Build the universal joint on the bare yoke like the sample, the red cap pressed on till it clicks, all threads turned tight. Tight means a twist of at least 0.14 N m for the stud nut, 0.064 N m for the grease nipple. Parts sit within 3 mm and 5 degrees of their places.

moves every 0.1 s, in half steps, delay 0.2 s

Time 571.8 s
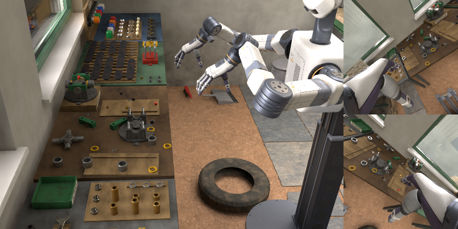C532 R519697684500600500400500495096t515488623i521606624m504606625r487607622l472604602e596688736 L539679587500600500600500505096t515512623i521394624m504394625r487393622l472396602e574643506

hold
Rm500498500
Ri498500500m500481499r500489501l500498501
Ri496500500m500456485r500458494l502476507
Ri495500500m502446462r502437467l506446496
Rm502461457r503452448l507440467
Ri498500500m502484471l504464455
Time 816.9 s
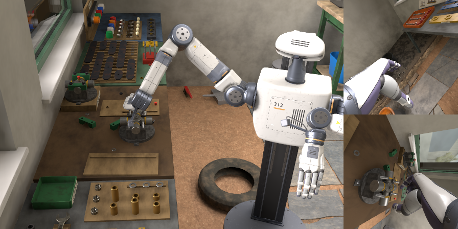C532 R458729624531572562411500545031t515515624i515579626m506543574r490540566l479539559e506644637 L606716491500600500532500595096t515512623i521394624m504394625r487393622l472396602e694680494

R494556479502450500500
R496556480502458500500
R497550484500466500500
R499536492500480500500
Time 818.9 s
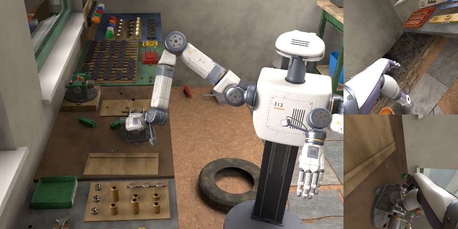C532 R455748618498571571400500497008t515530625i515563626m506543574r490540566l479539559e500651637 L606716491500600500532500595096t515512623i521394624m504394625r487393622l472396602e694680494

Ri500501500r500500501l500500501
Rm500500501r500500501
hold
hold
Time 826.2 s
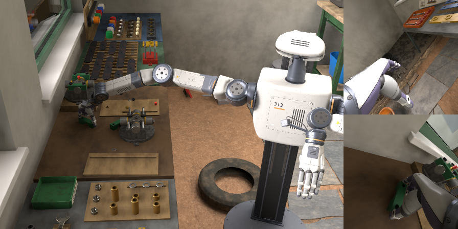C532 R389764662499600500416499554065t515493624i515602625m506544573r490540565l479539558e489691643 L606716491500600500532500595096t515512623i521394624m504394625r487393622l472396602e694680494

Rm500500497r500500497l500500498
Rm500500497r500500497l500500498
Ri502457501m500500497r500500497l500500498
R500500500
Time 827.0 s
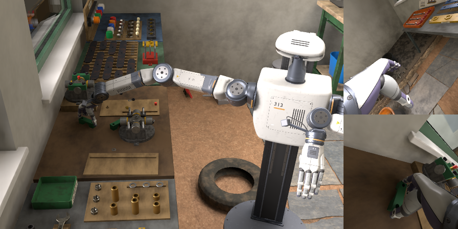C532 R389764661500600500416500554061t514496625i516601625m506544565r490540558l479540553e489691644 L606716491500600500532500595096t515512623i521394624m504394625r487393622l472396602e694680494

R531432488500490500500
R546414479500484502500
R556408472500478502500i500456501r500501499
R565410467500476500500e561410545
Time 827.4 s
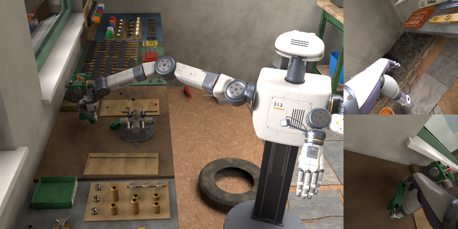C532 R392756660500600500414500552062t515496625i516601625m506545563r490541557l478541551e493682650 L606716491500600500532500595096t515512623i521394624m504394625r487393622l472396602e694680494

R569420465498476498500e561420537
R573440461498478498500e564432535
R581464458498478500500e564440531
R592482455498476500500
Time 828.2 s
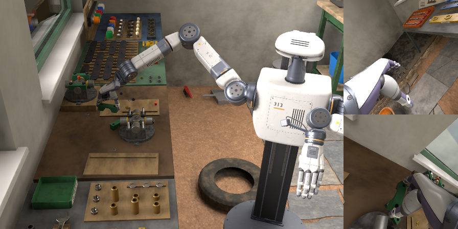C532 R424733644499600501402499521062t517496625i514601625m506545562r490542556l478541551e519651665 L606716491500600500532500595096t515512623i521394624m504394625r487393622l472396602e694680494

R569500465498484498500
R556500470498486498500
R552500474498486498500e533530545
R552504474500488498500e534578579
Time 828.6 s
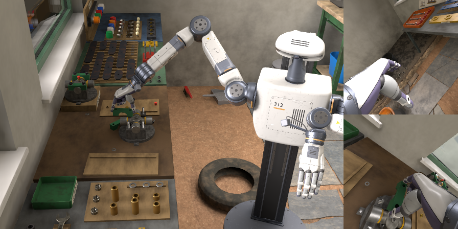C532 R442733634499600500400499506062t516496625i514601625m506545562r490543556l478542551e530644667 L606716491500600500532500595096t515512623i521394624m504394625r487393622l472396602e694680494

R550508476500488500500e530606585
R533510485e516578551
R515510491500496500500
hold
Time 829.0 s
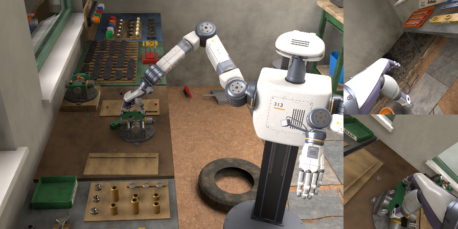C532 R453734629499600500400499497062t515496625i514601625m506545562r490543556l478542551e537657680 L606716491500600500532500595096t515512623i521394624m504394625r487393622l472396602e694680494

R500502498
hold
hold
hold
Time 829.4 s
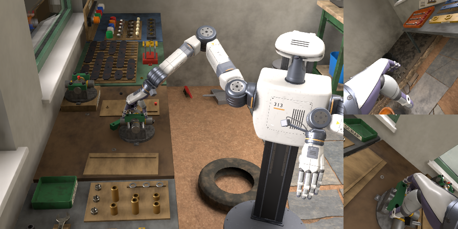C532 R454736628499600500400499495062t515496625i514601625m506545562r490543556l478542551e538661683 L606716491500600500532500595096t515512623i521394624m504394625r487393622l472396602e694681494

hold
hold
R502496500
hold
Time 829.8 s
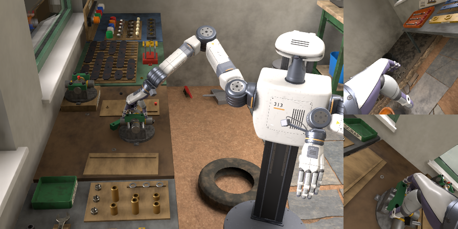C532 R454736628499600500400499495062t515496625i514601625m506545562r490543556l478542551e538661683 L606716491500600500532500595096t515512623i521394624m504394625r487393622l472396602e694680494

hold
R502500498
R504502498498500498500
R504506500t500546498i503456501
R502506502
R502504500
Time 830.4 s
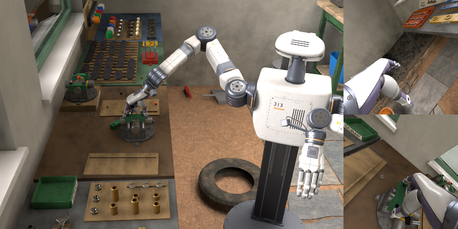C532 R455737628500600499400500495062t515496625i514601625m506545562r490543556l478542551e538661683 L606716491500600500532500595096t515512623i521394624m504394625r487393622l472396602e694681494

hold
hold
hold
R500508500t503546498
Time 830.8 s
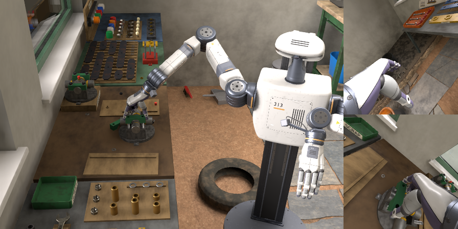C532 R455738628500600499400500495062t513496625i516601625m506545562r490543556l478542551e537662683 L606716491500600500532500595096t515512623i521394624m504394625r487393622l472396602e694681494

R500520500
R500528500
R500530500
R502524500
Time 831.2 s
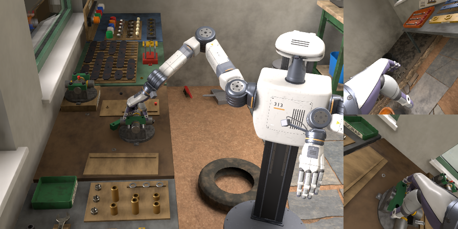C532 R455740628500600499400500495062t514496625i516601625m506545562r490543556l478542551e537663683 L606716491500600500532500595096t515512623i521394624m504394625r487393622l472396602e694681494

R502516500t504546498
R502508498
hold
hold
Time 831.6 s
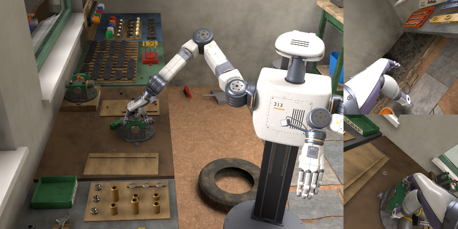C532 R455746628501600499400501495062t514496625i516601625m506545562r490543556l478542551e535665683 L606716491500600500532500595096t515512623i521394624m504394625r487393622l472396602e694681494

R500496500
R500498500t502535501i500467503
Rt501512502i500489503
Rt500499500i500501500
Rt500498500i501502500
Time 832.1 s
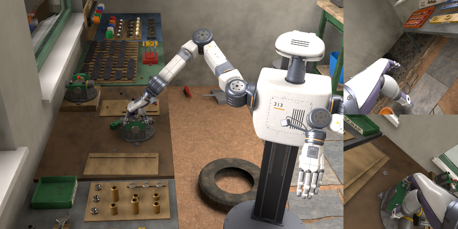C532 R455747628500600499400500495063t515495625i515601625m506545562r490543556l478542551e534665683 L606716491500600500532500595096t515512623i521394624m504394625r487393622l472396602e694681494

Rt500498499i501502499
Rt500499500
Ri500501500
hold
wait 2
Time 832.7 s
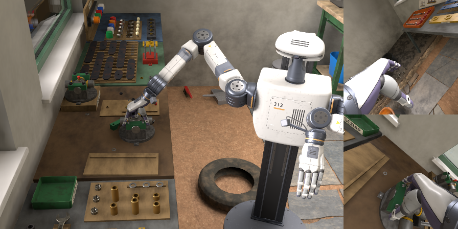C532 R455746628500600499400500495069t515491624i516605624m506545562r490543556l478542551e534665683 L606716491500600500532500595096t515512623i521394624m504394625r487393622l472396602e694681494

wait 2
R500492500t500499500
R500482500
R496466506500496500500t500498500m500499503r500498502l500499502
R491452509498492500500i499500500m500499506r500499504l500499503e521494508
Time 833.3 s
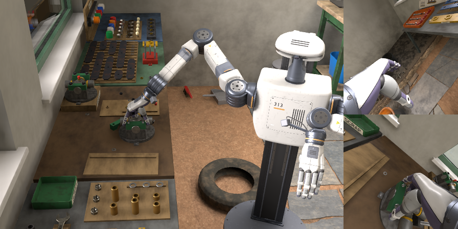C532 R455745628500600499400500495070t515490624i516605624m506545562r490543556l478542551e535665683 L606716491500600500532500595096t515512623i521394624m504394625r487393622l472396602e694681494

R485454519496488500500t500498500m500500506r500497505l501498505e525558534
R480466525494486500500m500500506r500499506l501499503e521612546
R478474528494484500500m500500506r500500504l501498503e512608533
R469478540494478500500r500501503l501499503e503578516
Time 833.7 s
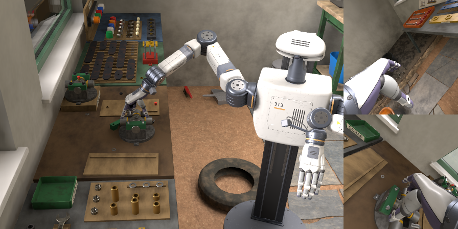C532 R453736630501600497401500489072t515488623i515605624m506544569r490540561l478540555e539668686 L606716491500600500532500595096t515512623i521394624m504394625r487393622l472396602e694680494

R454486557490470497500r500500502e495558508
R440494572488466497500r500500502l500500502e480550498
R434500577490464497500t500499500e461554489
R436510573490464495500r500500501
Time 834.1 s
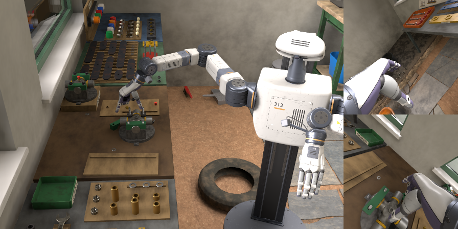C532 R445732640503600491404500471071t515488623i515605624m506544574r490541565l479539558e540686691 L606716491500600500532500595096t515512623i521394624m504394625r487393622l472396602e694680494

R445528562490464495500
R460552547492464495500
R473572532492464495500
R482584521492468495500
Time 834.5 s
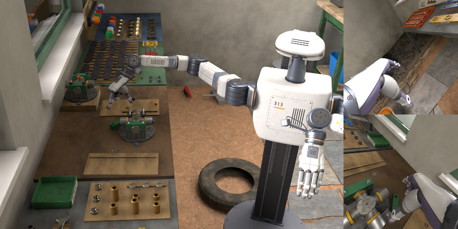C532 R433736654510598484415500447072t515487623i515605624m506544574r490541566l479539559e529698687 L606716491500600500532500595096t515512623i521394624m504394625r487393622l472396602e694680494

R487582515494474496500
R491566509496482498500
R496542506
R500520502502496500500
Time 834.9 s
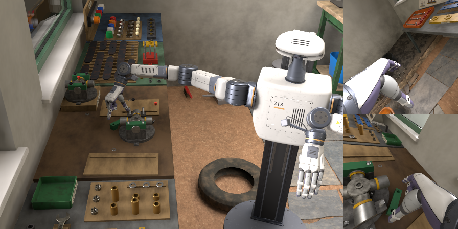C532 R430753658518597481429500430072t515487623i515605624m506544574r490541566l479539559e517707679 L606716491500600500532500595096t515512623i521394624m504394625r487393622l472396602e694680494

R500506500502498500500
R500502500
hold
hold
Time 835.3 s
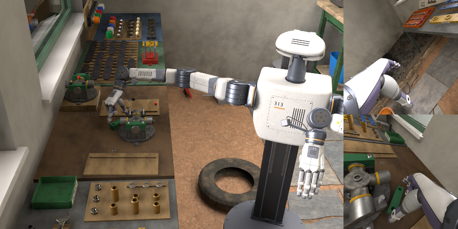C532 R429757658518597482431500428072t515487623i515605624m506544574r490541566l479539559e515710676 L606716491500600500532500595096t515512623i521394624m504394625r487393622l472396602e694680494

hold
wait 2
R500510502
R500522502
R500530502500502498500
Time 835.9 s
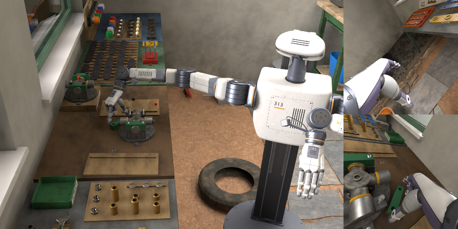C532 R429758659518597482431500428072t515487623i515605624m506544574r490541566l479539559e515710676 L606716491500600500532500595096t515512623i521394624m504394625r487393622l472396602e694680494

R500530500
R500522500
R500514500
hold
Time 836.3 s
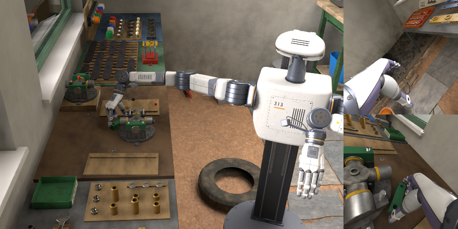C532 R429764659519596482430500428072t515487623i515605624m506544574r490541566l479539559e514712675 L606716491500600500532500595096t515512623i521394624m504394625r487393622l472396602e694680494

R500502500
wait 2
Rt501507501i500496501
hold
Rt500503501i500495501
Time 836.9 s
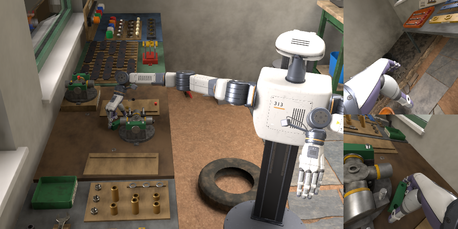C532 R429765659519597482430501428072t515488623i515605624m506544574r490541566l479539559e514713675 L606716491500600500532500595096t515512623i521394624m504394625r487393622l472396602e694680494

Rt500511504i500489503
Rt500527505i501471504m500500498r500500497l500500498
Rt501544502i502455500m500500497l501500497
Rt501548500i502452498m500500497r500500497
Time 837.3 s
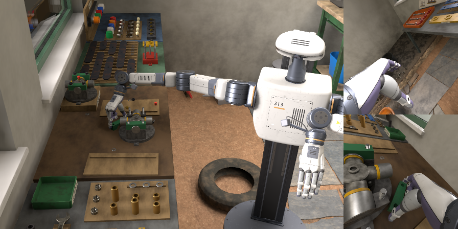C532 R429765659519597482430501428067t515491624i515601625m506544574r490541566l479539559e514713675 L606716491500600500532500595096t515512623i521394624m504394625r487393622l472396602e694680494

Rt501548500i502453498m500500497r500500497l501501497
Rm500500497r500500497
Ri503455498m500500497r500500497l500500498
Rm500500497r500500497l500500498
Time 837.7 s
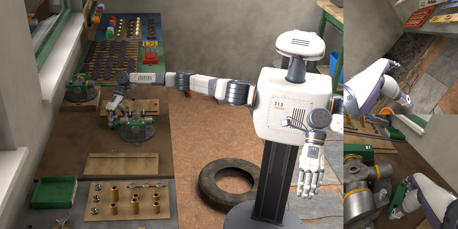C532 R429765659519597482430500428063t515493624i515598626m506544570r490540562l479540555e514713675 L606716491500600500532500595096t515512623i521394624m504394625r487393622l472396602e694680494

R500498500
R500494500m500500497r500501498l500501498
R500482500
R500464498
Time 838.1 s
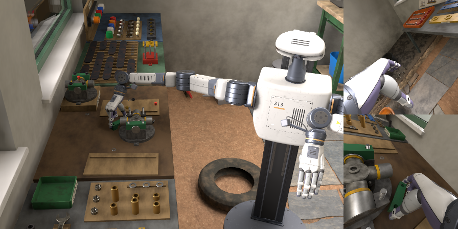C532 R429765659519597482430501428063t514493624i515598626m506544566r490540558l479540553e514713675 L606716491500600500532500595096t515512623i521394624m504394625r487393622l472396602e694680494

R500440498m500501498r499501499l500501499
R502416498
R502402500
R502400500t503547500r500501499
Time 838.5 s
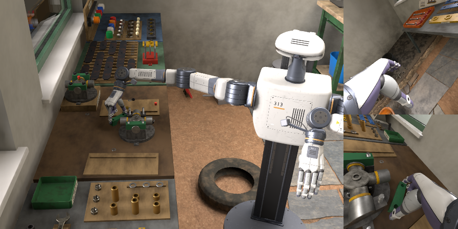C532 R429756659519597482430501428063t514493624i515598626m506545563r490542557l478541551e515710676 L606716491500600500532500595096t515512623i521394624m504394625r487393622l472396602e694680494

R506412500498506500500e509456513
R518432501498516500500e534472527
R534458503500528500500e563488543
R546480504500540500500e588490553
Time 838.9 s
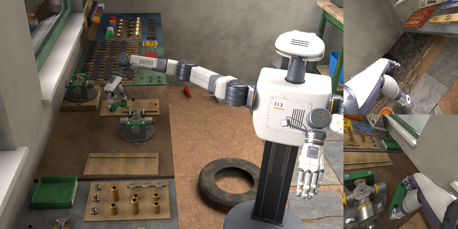C532 R430737659518596481428500431063t514493624i515598626m506545563r490543556l478542551e516701678 L606716491500600500532500595096t515512623i521394624m504394625r487393622l472396602e694680494

R550494504500544498500e592492549
R544496501500538500500 Le502498500
R536498497498530500500e558518523
R532498498498528500500e536590505
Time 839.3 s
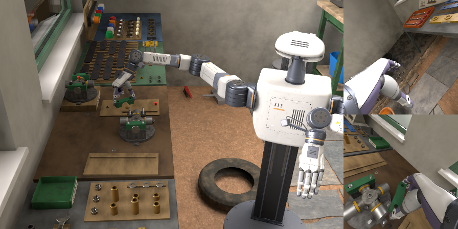C532 R439733659513597477411501453063t514493624i515598626m506545563r490543556l478542551e532698688 L606716491500600500532500595096t515512623i521394624m504394625r487393622l472396602e694681494

R528500500498526500500e506654476
R526498504500524498500e487652457
R526496504500524498500e484618451
R526496502500524498500e484594451
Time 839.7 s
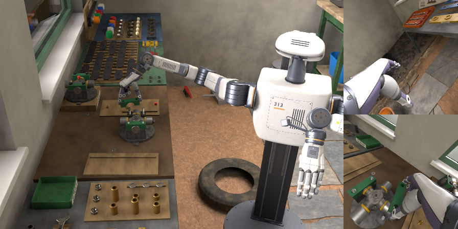C532 R446733659507596474404500472063t514493624i515598626m506545563r490543556l478542551e540715689 L606716491500600500532500595096t515512623i521394624m504394625r487393622l472396602e694680494

R528502500500524498500e480586444
R526508502502522498500e479582438
R518510501502514498500e482558448
R508510499500506498500t504547500e486532469
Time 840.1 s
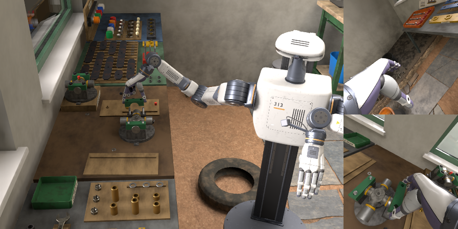C532 R451734660503596473400500491063t514493624i515598626m506545563r490543556l478542551e537738678 L606716491500600500532500595096t515512623i521394624m504394625r487393622l472396602e694680494

R502506498e493514485
hold
hold
hold
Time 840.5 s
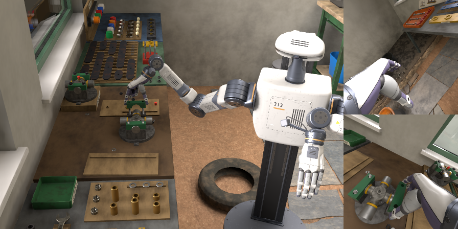C532 R453736660502596473400501496063t515493625i515598626m506545563r490543556l478542551e534747671 L606716491500600500532500595096t515512623i521394624m504394625r487393622l472396602e694680494

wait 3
R500500500502500502500e497510492
R502504502502502502500e493518481
R502508502e494518479
R500508500e495514482
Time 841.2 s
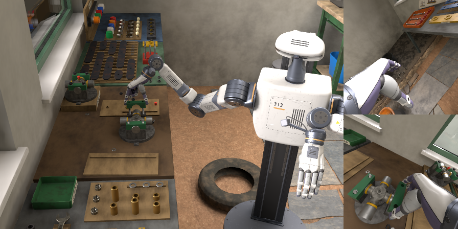C532 R453736660502597474400501495063t515493625i515598626m506545563r490543556l478542551e534747670 L606716491500600500532500595096t515512623i521394624m504394625r487393622l472396602e694680494

hold
hold
hold
hold
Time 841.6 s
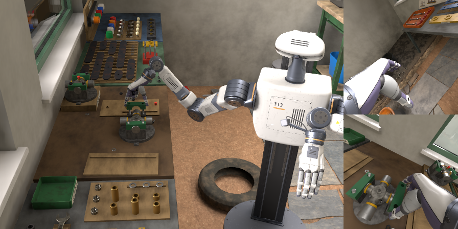C532 R453738660501597474400500496063t515493625i515598626m506545563r490543556l478542551e532750666 L606716491500600500532500595096t515512623i521394624m504394625r487393622l472396602e694680494

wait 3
R502506500e495514484
R502518500e488526467
R500528500e486534453
R500530500e484532449
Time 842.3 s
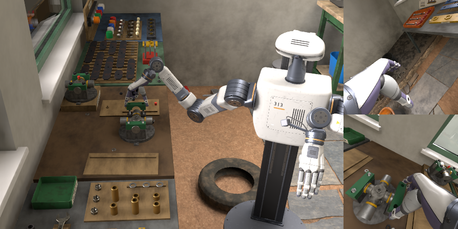C532 R453740660501597474400500496063t515493625i515598626m506545563r490543556l478542551e532751665 L606716491500600500532500595096t515512623i521394624m504394625r487393622l472396602e694680494

R500524498e485526455
R500516498e488516467
R502506500e493508483
hold
